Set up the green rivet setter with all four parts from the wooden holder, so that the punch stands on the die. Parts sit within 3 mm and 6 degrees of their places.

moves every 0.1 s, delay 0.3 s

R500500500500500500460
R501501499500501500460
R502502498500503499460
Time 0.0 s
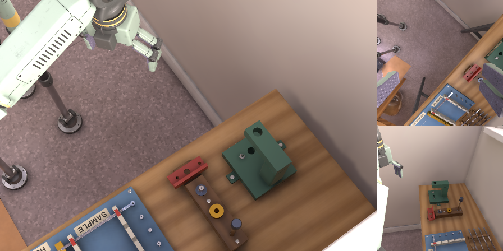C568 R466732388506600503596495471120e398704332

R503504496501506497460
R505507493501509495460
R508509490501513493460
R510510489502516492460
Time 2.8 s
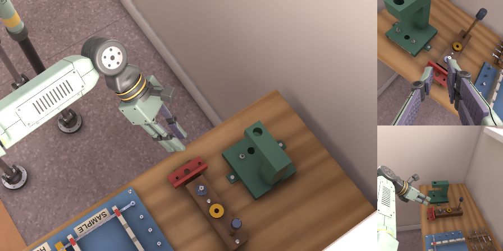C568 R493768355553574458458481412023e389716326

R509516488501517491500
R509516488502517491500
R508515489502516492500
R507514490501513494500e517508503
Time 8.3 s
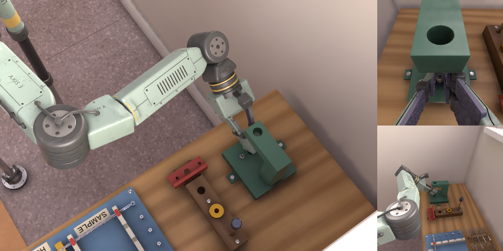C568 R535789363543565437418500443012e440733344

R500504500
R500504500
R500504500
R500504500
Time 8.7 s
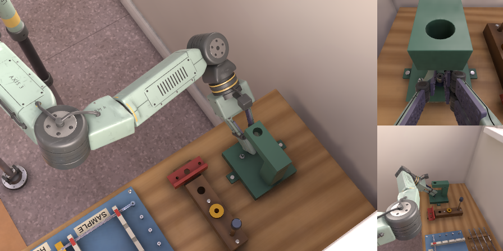C568 R535791363543565437418500443012e441734344

R500504500
R500503500
R500502500
hold
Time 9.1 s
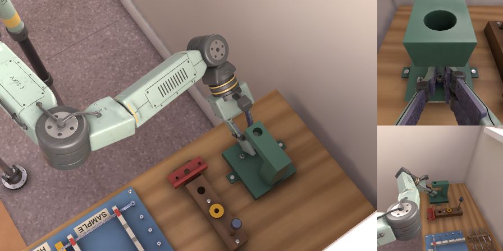C568 R535793363543565437418500443012e441735344

hold
R500501500500500500510
R500501500500500500508
hold
hold
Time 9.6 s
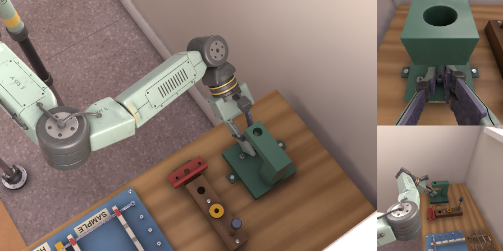C568 R535793363543565437418501443013e441735344

R498499501
R496496504
R493489510
R488483516
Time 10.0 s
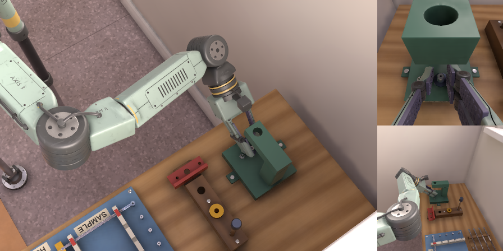C568 R535793363543565437418500443021e441735344

R482482514
R476486506501500501500
R470491494502500501500
R464494484502500502500
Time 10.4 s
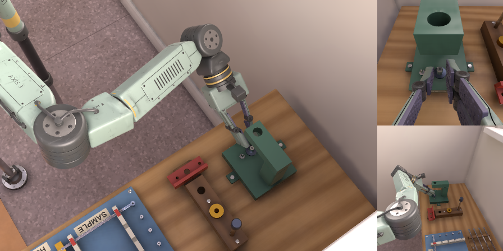C568 R528786369544565437418501443020e440732344

R458496478502500502500
R454497475503501502500
R456497476503501502500
R461497478502500502500
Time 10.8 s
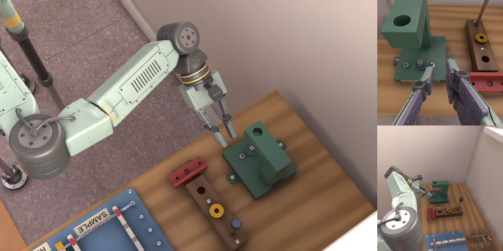C568 R514783363543567439418500443020e427729335

R469498483502500502500
R481499489
R490500494
hold
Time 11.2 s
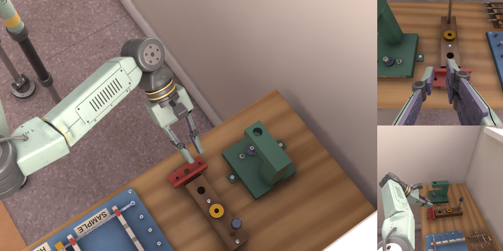C568 R497782354541571442418501443020e409728327

hold
hold
R501502499500500500540
R501504498500500500540
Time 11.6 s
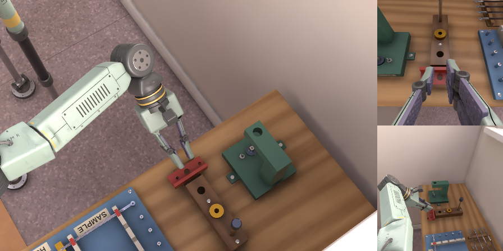C568 R495782353540571442418501443020e406728326

R502505497500500500540
R502506497500500500540
R502507497500500500540
R502507496500500500540
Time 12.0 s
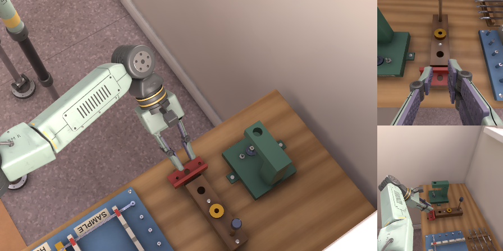C568 R496783352540571442418501443032e406728326

R502507496500500500540
R502507496500500500540
R502507497500500500538e502500501
R503507497
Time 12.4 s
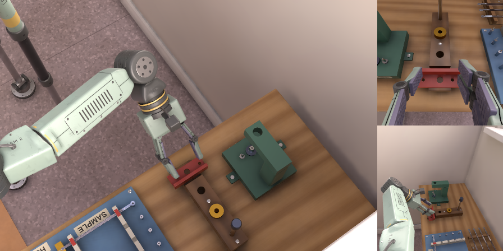C568 R497787350540571442418501443067e406730326

R503506497
R502507496
R502507496
R502508496
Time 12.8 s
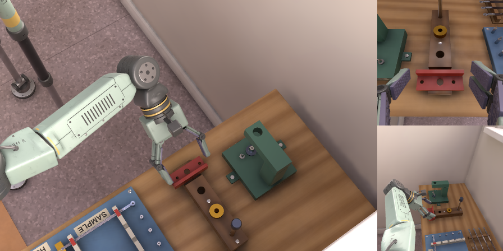C568 R498790349540571442418501443105e406731325

R503509496
R504510495
R503510495
R503507496
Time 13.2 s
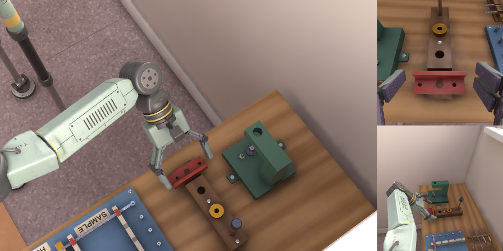C568 R499793347540571442418501443105e406733325

R502504498
hold
hold
hold
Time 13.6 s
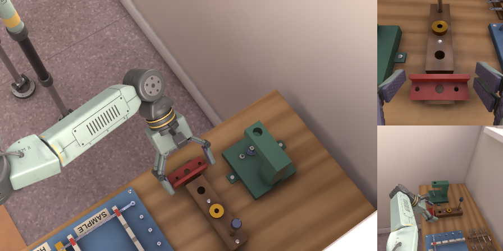C568 R500796346540571442418500443105e407734325

R500500500500500500482
hold
hold
hold
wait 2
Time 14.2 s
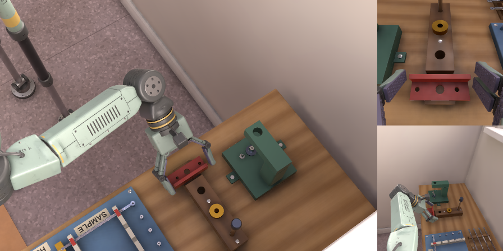C568 R500796346540571442418500443094e407734325

R499498500
R500493500
R502486500
R504480502
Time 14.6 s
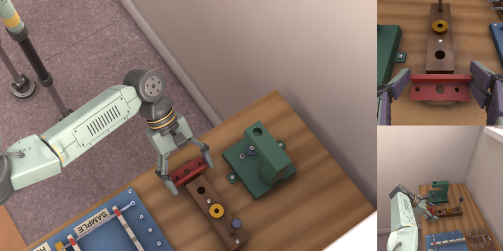C568 R500796346540571442418500443092e407734325

R510480507
R518487512
R526495517
R535498522
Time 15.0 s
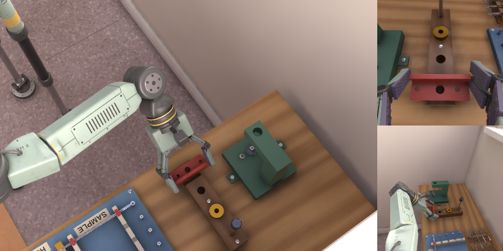C568 R501790346540571442418501443092e408731326

R539499525
R541500527
R538500525
R533500521
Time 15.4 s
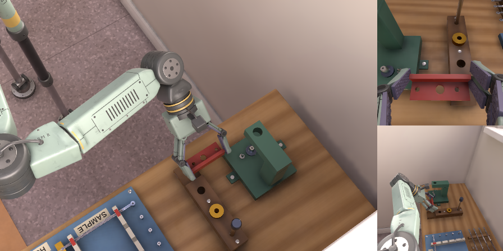C568 R514788354540571442417500444092e424732333

R524499516
R515499510
R509499506
hold
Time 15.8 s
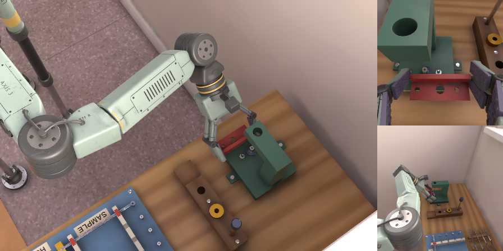C568 R529788364540571442417500444092e438734342

hold
hold
R502500497
R505501493
